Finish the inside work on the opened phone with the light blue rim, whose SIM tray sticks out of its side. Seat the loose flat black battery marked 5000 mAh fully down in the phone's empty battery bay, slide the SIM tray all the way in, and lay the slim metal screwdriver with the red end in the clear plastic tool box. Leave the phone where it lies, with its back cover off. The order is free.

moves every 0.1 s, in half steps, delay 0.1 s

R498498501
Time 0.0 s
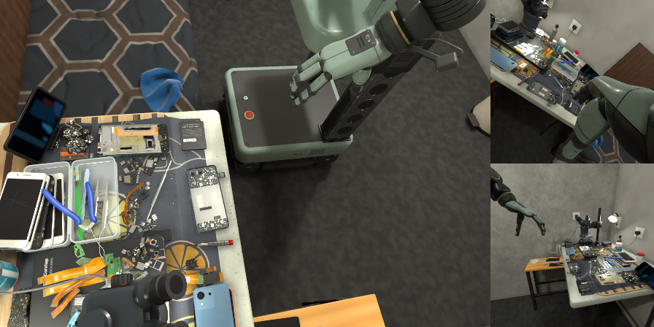C563 R556614342500600500402500483096t515488623i521606624m504606625r487607622e583573374

Rm500498500
Ri498500500m500481499r500489501
Ri496500500m500456485r500458494
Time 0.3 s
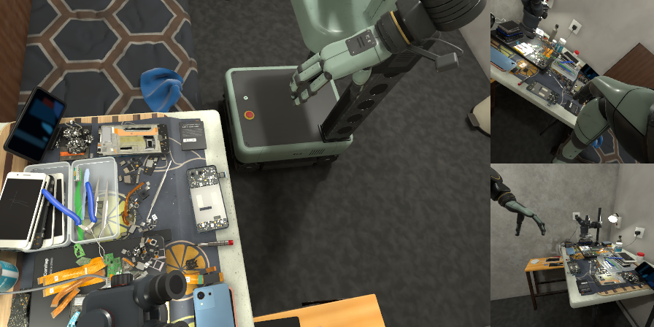C563 R556614342500600500402500483096t515488623i521606624m504605625r487606622e583573374

Ri495500500m502444462r502436467
Rm502458456r503448447
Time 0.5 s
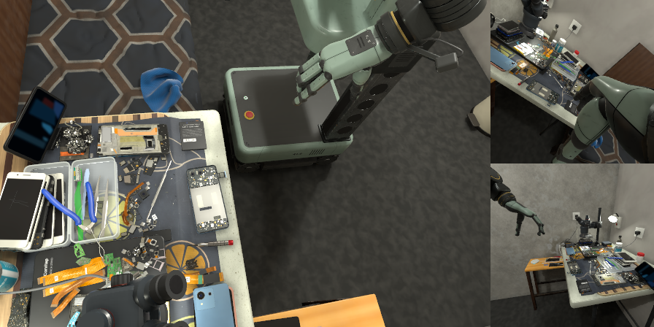C563 R556614342500600500402500483086t515488623i518605624m504573618r487578620e583573374

Ri498500500m502482468r502477457
Rr501496478
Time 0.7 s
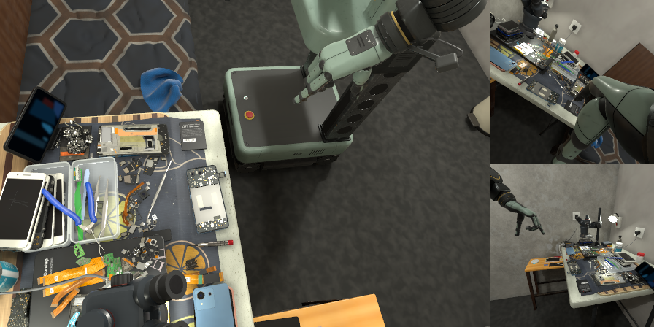C563 R556614342500600500402500483072t515488623i516604624m506545585r490540581e583573374

Rm500499494r500499493
Ri499500500m500500496r500500495
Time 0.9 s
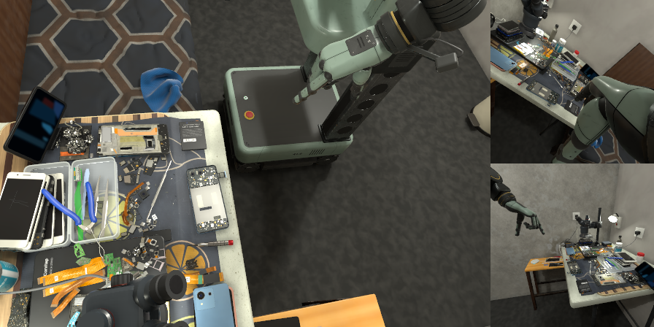C563 R556614342500600500402500483072t515488623i516605624m506544578r490540571e583573374

R491506494500492500500t500503501i500496501
R478518480500480498500t500507501i500493501m500500498r500501498
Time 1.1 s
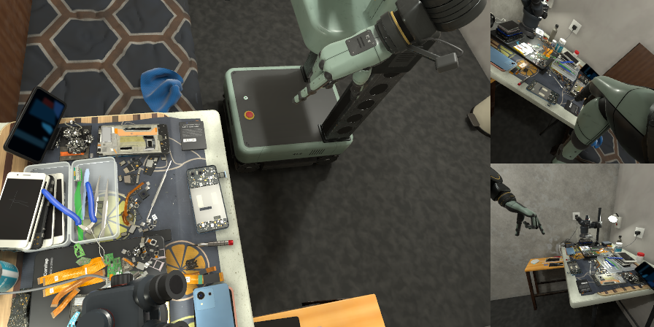C563 R556614342500600500402500483072t515488623i515605624m506544576r490539568e583573374

R465532467500468498500t500510501i500490501
R456542454502458499500t500511500i500490500
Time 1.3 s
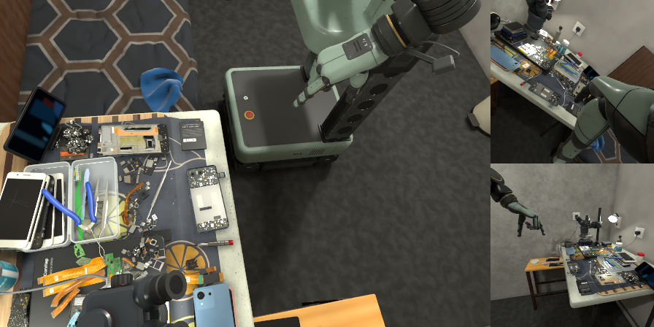C563 R555616340500600501403500477064t515493624i515599625m506544575r490540566e582574374

R453546449502452499500t500509499i500490496
R449550446502450499500t500509495i500490491
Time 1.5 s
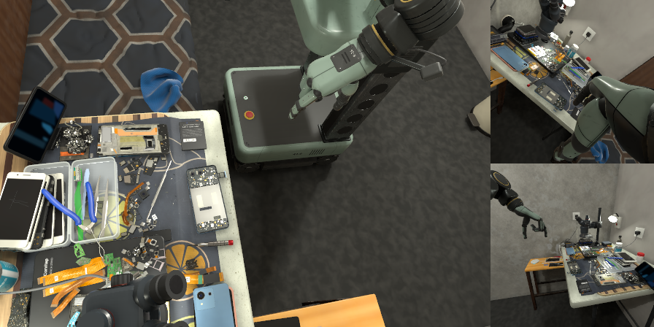C563 R551620337500600502406501466053t515500624i515592625m506544574r490540566e578576373

R449550446501450496500t500511488i500490487
R447550446501450496500t501512484i501491486
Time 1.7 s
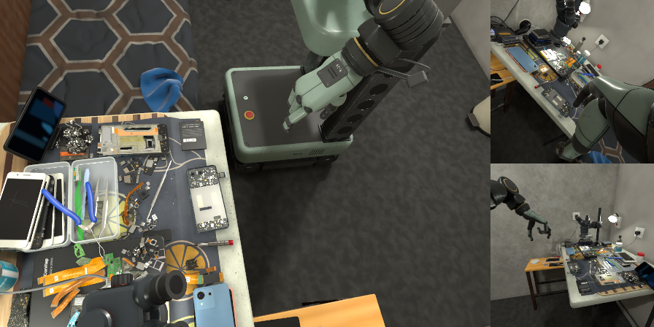C563 R547624332501600503412502453044t515506622i515585619m506544574r490540566e574579372

R447550446500448498500t501509487i501491491
R447550446500448498500t500509493i501491496
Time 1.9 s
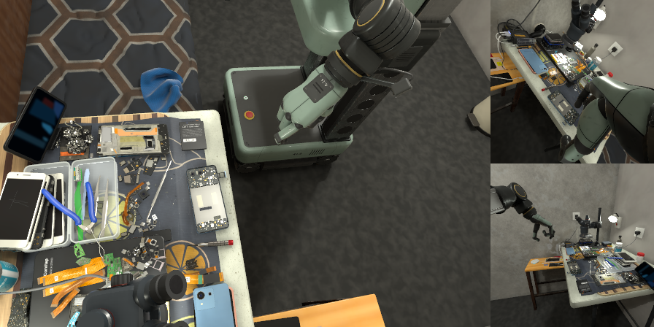C563 R543628328502600504419504441032t516514611i516578610m506544574r490540566e568582370

R450550444500448498500t500509497i501490499
R450550444500450498500t501511499i501490500
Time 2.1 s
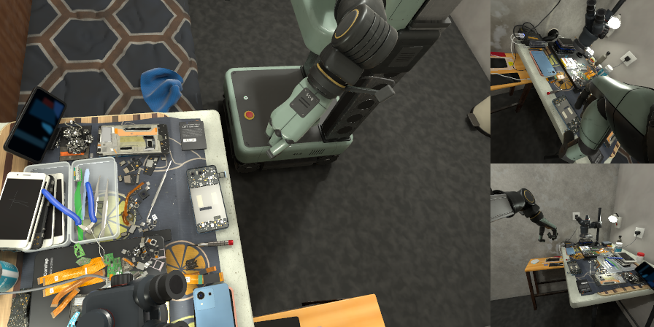C563 R539633323501600505429504430025t516518607i517573608m506544574r490540566e562585368

R450550444500450498500t501509500i500495500
R447550446500450498500i500498500
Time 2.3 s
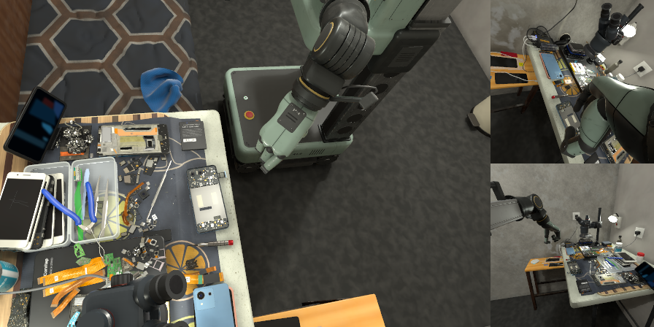C563 R536637319501600506440505421015t517525606i517567608m506543574r490540566e556589365

R447550446501448496500t500498499i501496498m500500499r500500499
R447550446501450496500t499495500i500498500m500500501r501500500
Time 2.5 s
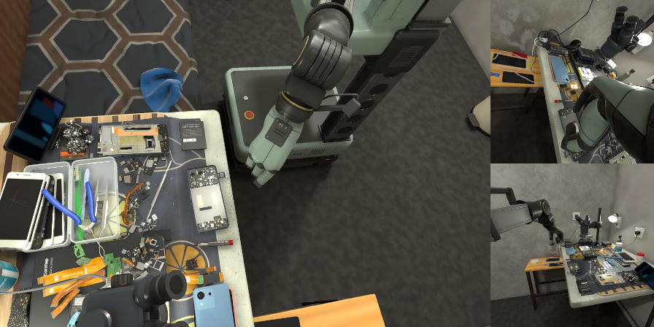C563 R532641314501600507451506413011t517529607i517566608m506543574r490540566e550592361

R449550446501450496500t500498500m500500501r501500500
R450548444500450498500t501503500m500500501r500500501
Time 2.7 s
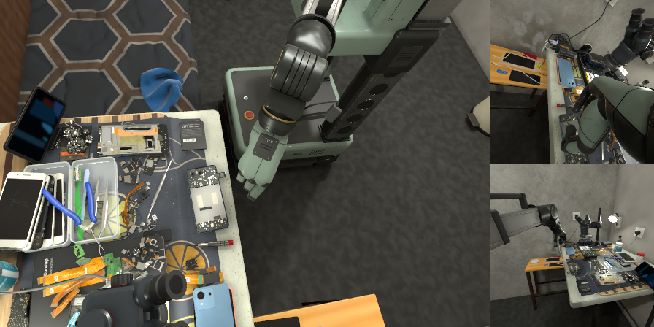C563 R528645310501600507465507407014t517525606i518564607m506543574r490540566e543595358

R450550444502450499500r499500500
R449550446502450499500t500503499i500496499
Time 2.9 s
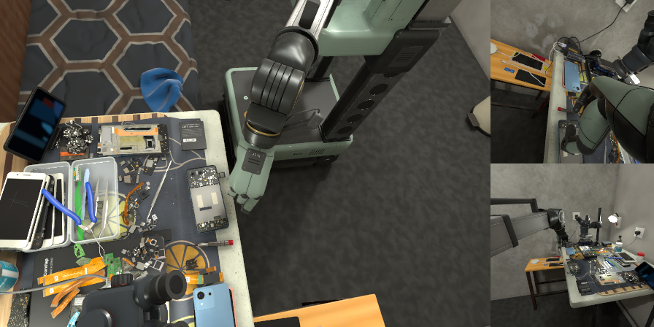C563 R524649305501600508478508403012t517527606i517565608m506543574r490540566e537598353

R451552447502450499500t501508497i502491496m500500497r500500497
R453554449501454496500t499500500i500499499m500501500r501500500
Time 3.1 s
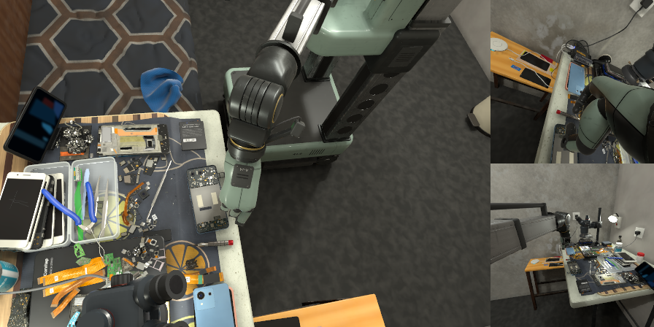C563 R520654301500600509492509401009t518529606i518563608m506543574r490540566e530601348

R454562452500464498500t500500501i500503501m500500501r500500501
R456574452500478498500i499505502
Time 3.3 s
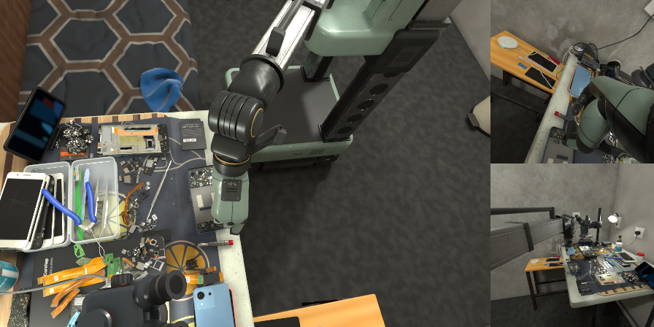C563 R517657298499600510502510400004t518532605i519559606m506543573r490540565e523605343

R463574460
R471564468
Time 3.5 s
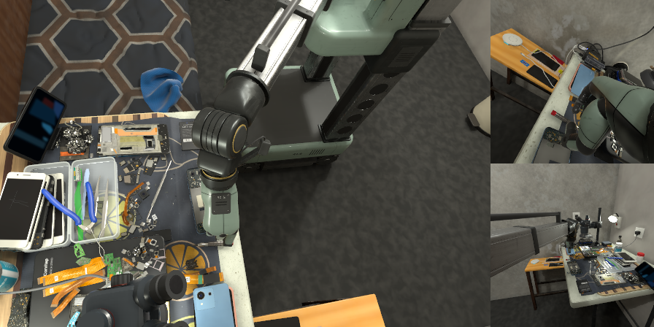C563 R512665293499600510511510401008t518530606i518564608m506543575r490540566e518610338

R480544481
hold
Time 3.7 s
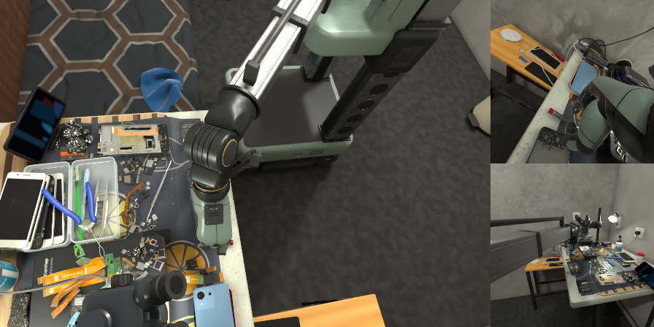C563 R511669290499599510512510401008t518530606i518564608m506543575r490540566e515615335

R495508497
hold
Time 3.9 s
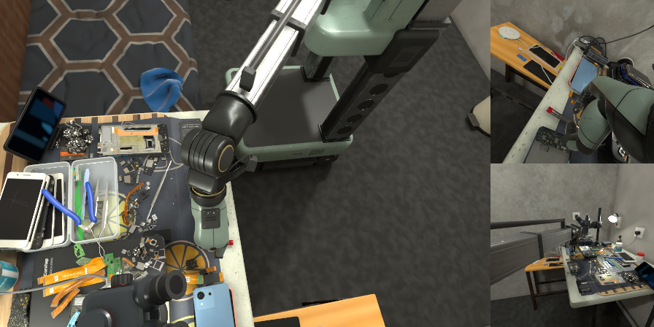C563 R509672289499600510512510401008t518530606i518564608m506543575r490540566e514617334

hold
hold
hold
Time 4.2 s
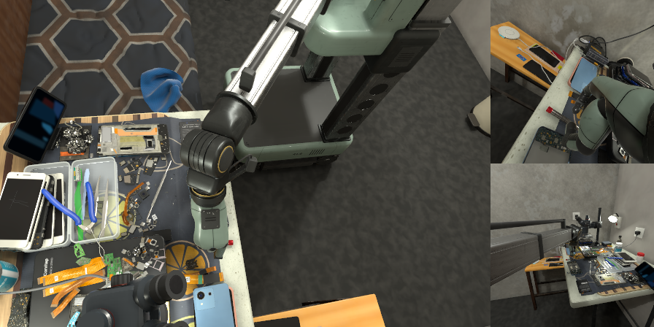C563 R509672289499600510512510401008t518530606i518564608m506543575r490540566e514618333

hold
R498496501
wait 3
R503512495
R509528488500502500500
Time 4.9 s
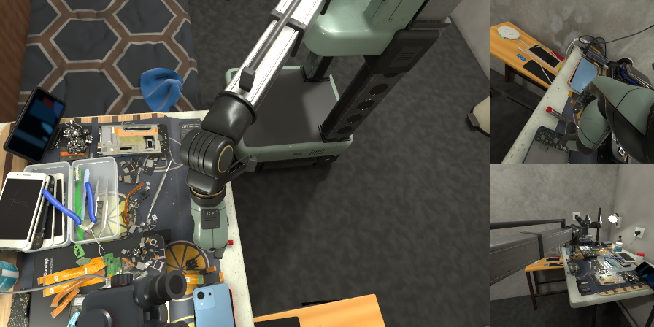C563 R509672289499600510512510401008t518530606i518564608m506543575r490540566e514618333

R513544482
R513550482
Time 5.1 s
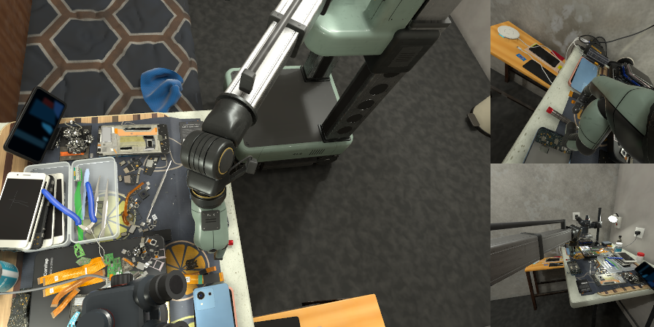C563 R510674288499600510512510401008t518530606i518564608m506543575r490540566e514619333

R509548488498502500500
R506544493
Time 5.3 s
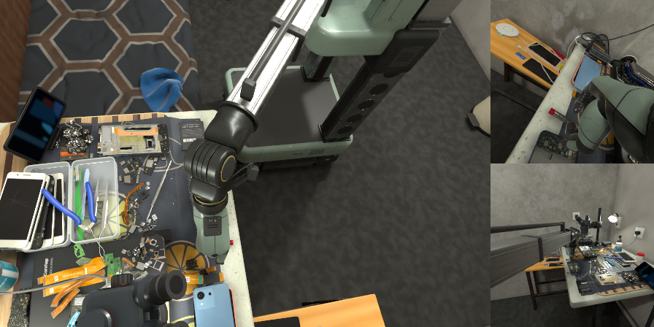C563 R510677287499599510511510401008t518530606i518564608m506543575r490540566e515623331

R500534498
R498522500
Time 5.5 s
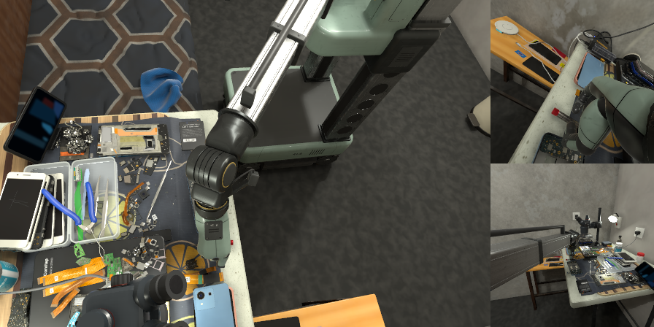C563 R511682286499600510511510401008t518530606i518564608m506543575r490540566e516626331

R498512501
hold
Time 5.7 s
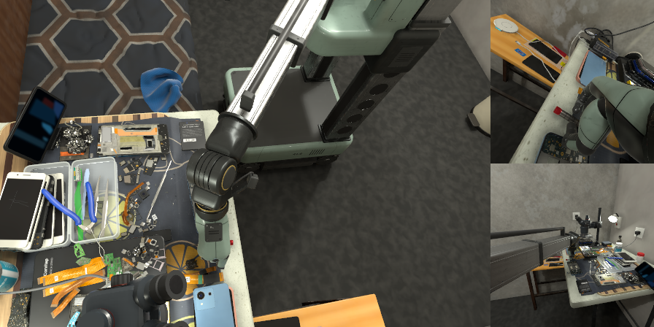C563 R511684285499600509511509401008t518530606i518564608m506543575r490540566e516628330

R500504502
hold
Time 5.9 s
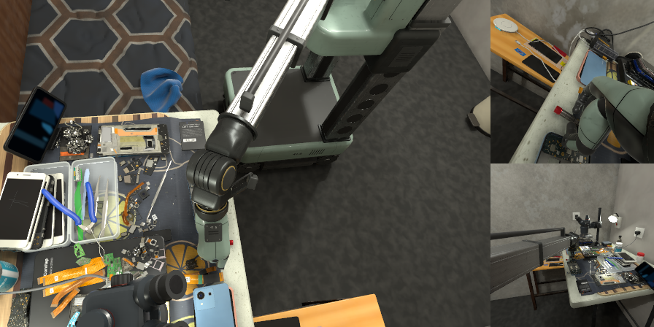C563 R511684285499600509510509401008t518530606i518563607m506543575r490540566e516629330

hold
Rt500503500i500498501
Rt500505500i500496501
hold
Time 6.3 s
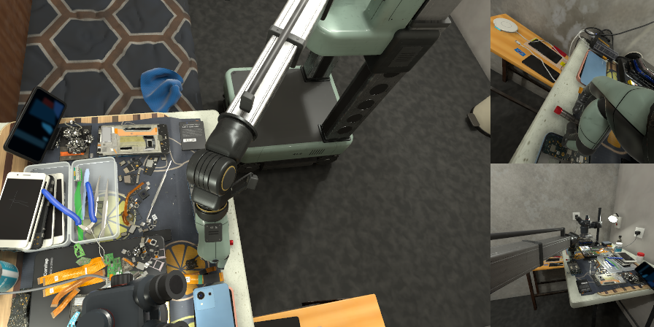C563 R511684285499600509510509401008t518530606i518563607m506543575r490540566e516629330

Ri500496501
Rt500502500i500496501
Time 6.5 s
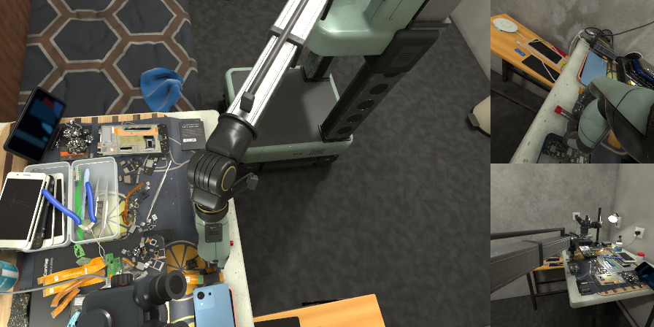C563 R512684285499600509510509401003t518534606i518560607m506543575r490540566e516629330

hold
Ri500501501
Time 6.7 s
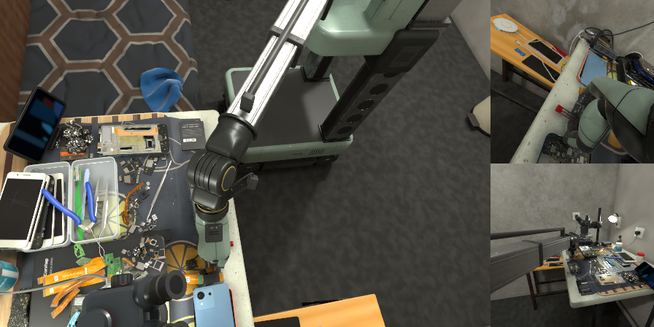C563 R512684285499600509510509401001t518535606i518559607m506543574r490540566e516629330

Rt500500499i500499500m500500499r500500499
Rt500502498i500497499m500500497r500500497
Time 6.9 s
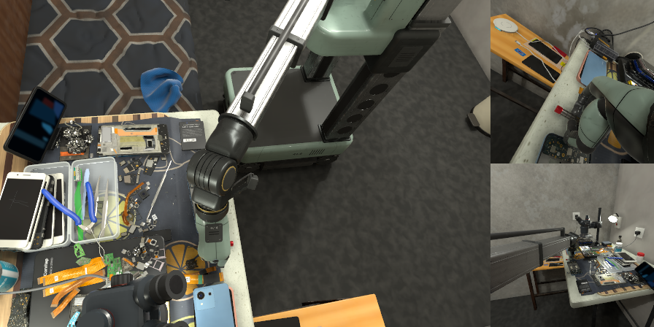C563 R512684285499600509510509401000t517535607i518558607m506543574r490540566e516629330

Rt501503497i501496498
R497496503t501504498i501495499m500500497r500500497
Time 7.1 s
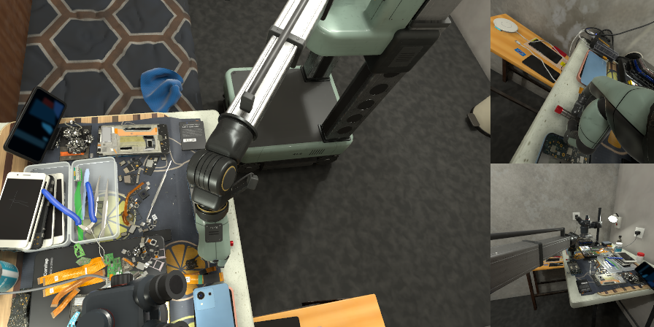C563 R512685285499600509510509401000t517535606i518558607m506543573r490540565e516629330

R497486503m500500497r500500497
R499468504m500500497
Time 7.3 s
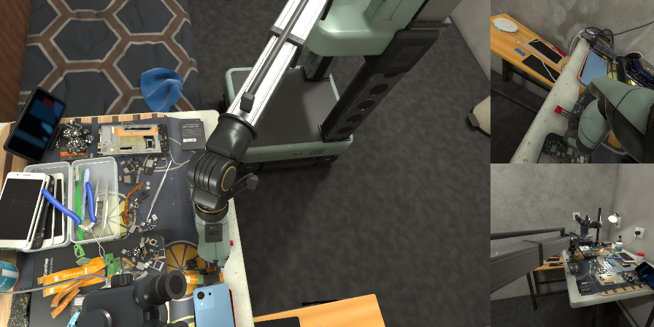C563 R511685285499600509510509401000t518536605i519557606m506543571r490540563e516629330

R500448502t500503499i500497499m500500497r500500497
R495426505t500501500i500499499m500500497r500501497
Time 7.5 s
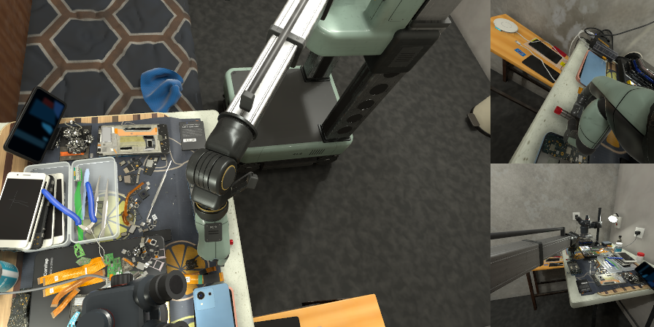C563 R511683285499600509510509401000t518536605i519556607m506543569r490540561e516627331

R484408506500502500500m500501498r500501498
R461412515500516502500
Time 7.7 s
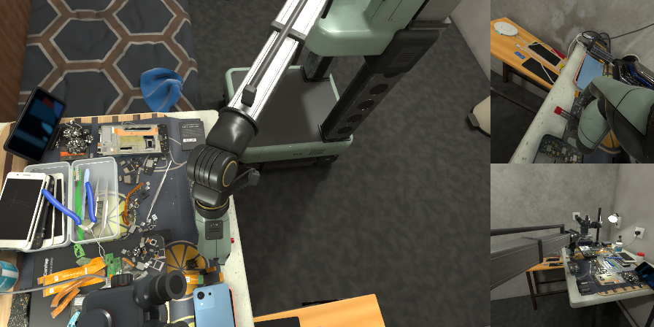C563 R511678286499600509510509401000t518536606i519557607m506543568r490540560e516623331

R432432526498536501500t500502499i500498499r500501501
R405460536495554503500
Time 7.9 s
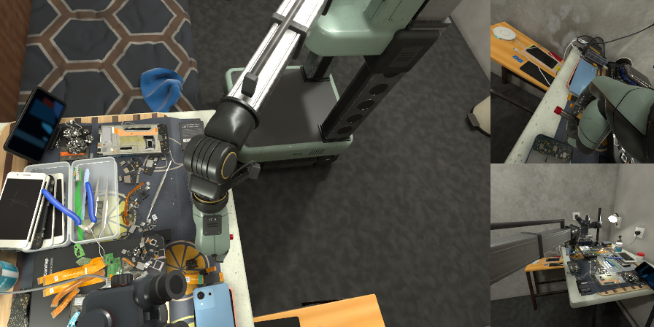C563 R509670286499600509508509401000t518535606i519557607m506544567r490541559e514617332

R384480546493566504500
R373492549493570504500m500500501
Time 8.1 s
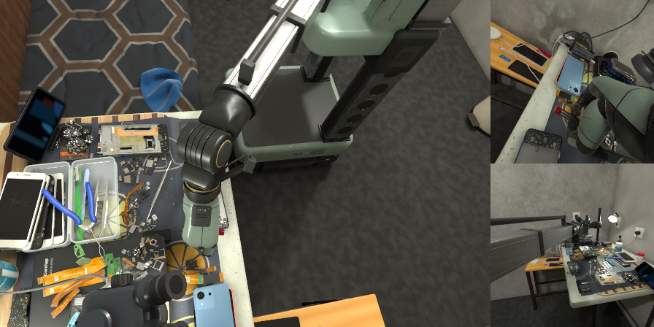C563 R503666289500600508495508400000t518535606i519557607m506544567r490542560e512613335

R368496552492572506500t500503499i500497499
R366498551492572506500m500500499r500500499
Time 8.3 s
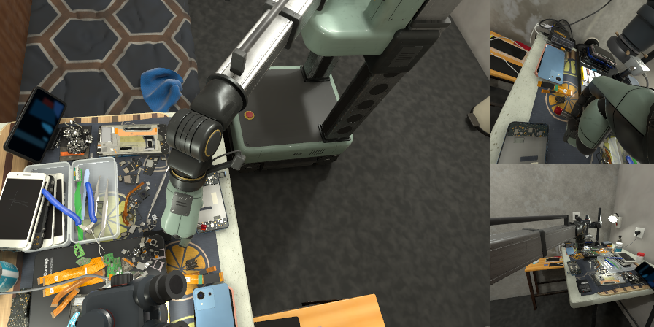C563 R493666293500600506476506403000t518535606i519557607m506544567r490542560e508613339

R367500554492572506500t501504499i501496498r500500498
R368500552492572506500i501495498m500500497r500501497
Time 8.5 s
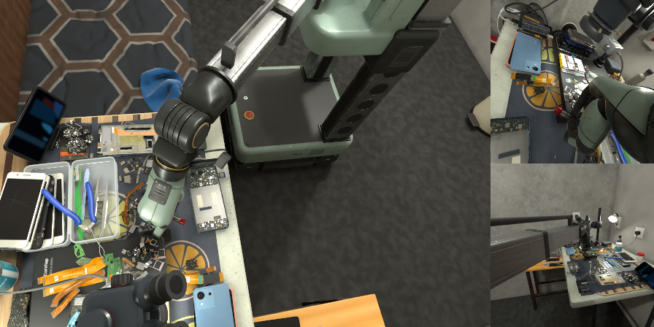C563 R482665297500600504457504410000t518536606i518557608m506544567r490542560e503613343

R365500553494574507500t500505498i501495497m500501498
R366498551494574507500m500501498r500501498
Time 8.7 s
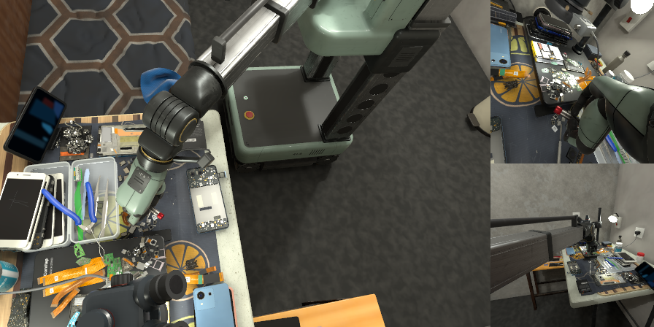C563 R471666301500600502440502420000t518536606i519557608m506544565r490542558e499614345

R365498553494574507500t500505498i501495497
R377506548494568507500m500500499
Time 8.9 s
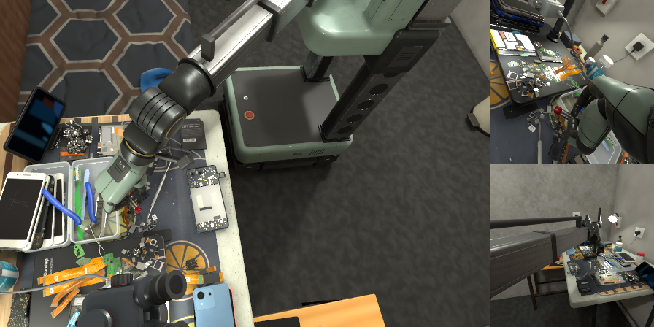C563 R461666305499600501425499434000t518536606i519556608m506545564r490543557e494615346

R393518542495558505500
R421530530495542503500
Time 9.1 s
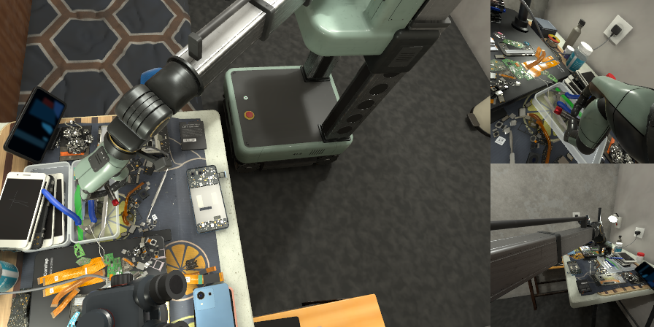C563 R450666309497600499413497450000t518536606i519556608m506545563r490543556e489615346

R452540519497526503500
R479536511500512502500
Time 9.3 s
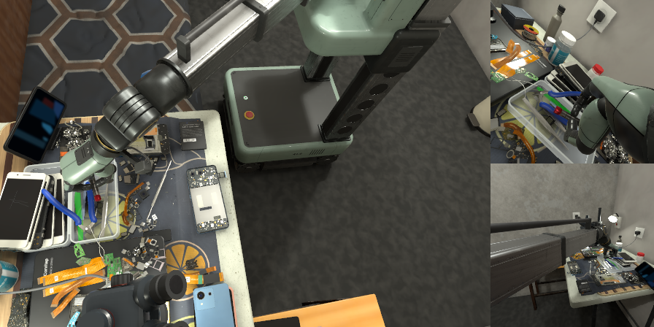C563 R443668312496600498407496463000t518536606i519556608m506545563r490543556e484617346

R493524504t500503499
Rt500501500i500497498m500500501r500499501
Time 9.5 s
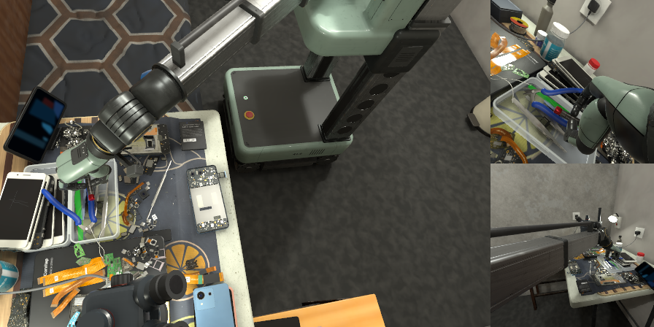C563 R440671313496600498405495468000t518536606i519556608m506545563r490543556e483621346

Rm500499503r500499502
Rr500499503
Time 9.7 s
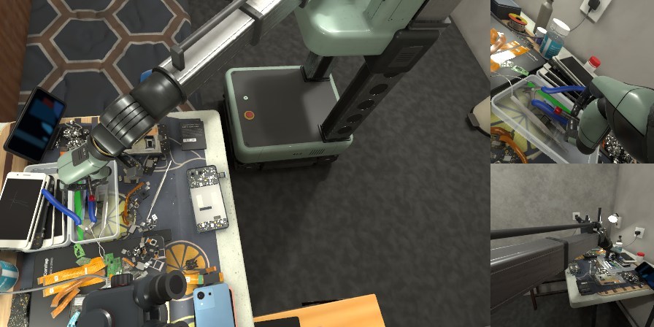C563 R440673313495600498405495468000t518536606i519556608m506545563r490543556e483622346

Rm500500503
hold
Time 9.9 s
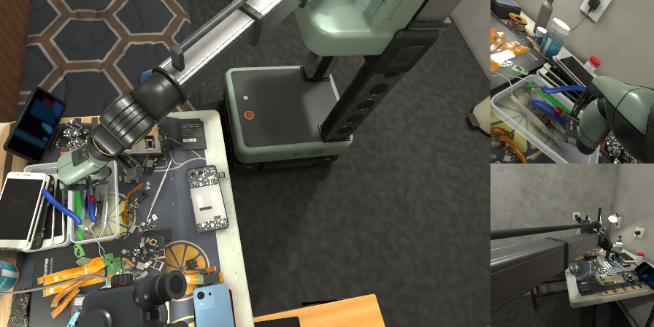C563 R440673313495600498405495468000t518535607i519556608m506544565r490542558e483622346

R502502500
R504506499
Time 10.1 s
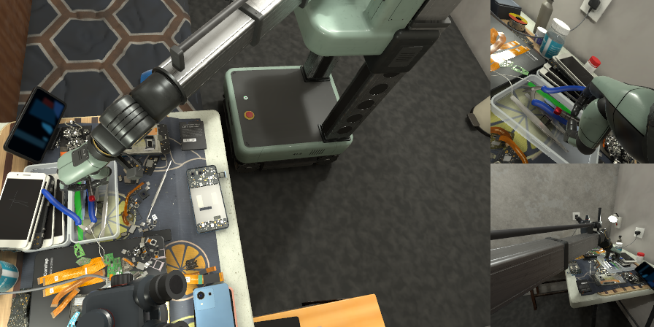C563 R440673313495600498405495468000t518535607i519556608m506544567r490542559e483622346

R504510499
R502510500
